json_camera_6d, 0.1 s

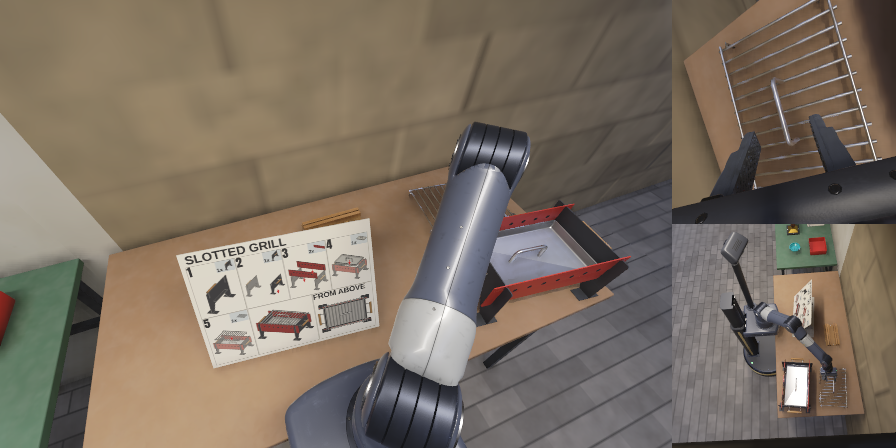R 417 -120 964, 32 30 90, 24 89 -39, 50. Base. Camera 785, 0 -66 -75
{"arm": {"position": [0.417, -0.120, 0.964], "rotation": [0.918, -0.336, -0.212, 0.237, 0.891, -0.387], "gripper": 0.050}, "base": [0.000, 0.000, 0.000]}

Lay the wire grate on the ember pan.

{"arm": {"position": [0.418, -0.118, 0.994], "rotation": [0.919, -0.332, -0.213, 0.240, 0.899, -0.368], "gripper": 0.050}, "base": [0.000, 0.000, 0.000]}
